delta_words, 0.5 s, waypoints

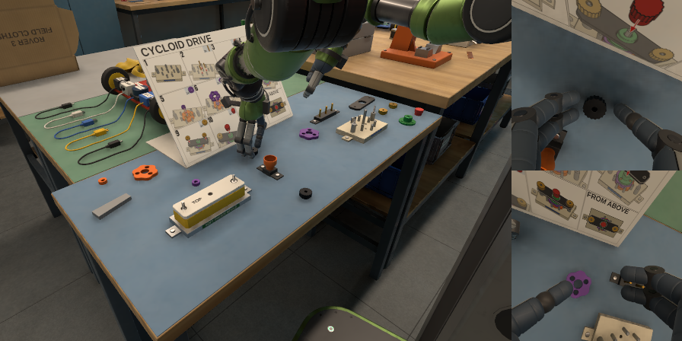R 144 318 859, -29 88 37, 36 -25 90, 49, tips 0 -34 131, 12 33 132, -12 33 132. L -9 429 735, -2 100 -4, 45 4 89, 39, tips 0 29 145, 12 -28 146, -12 -28 146. Base. Camera 449, 0 56 83, 100 0 0

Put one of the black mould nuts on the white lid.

R left 1 open 1t500500500i500501500m500501500 L right 1 down 2 tipaway 0 close 5t500496500i500504500m500505500 B500500500
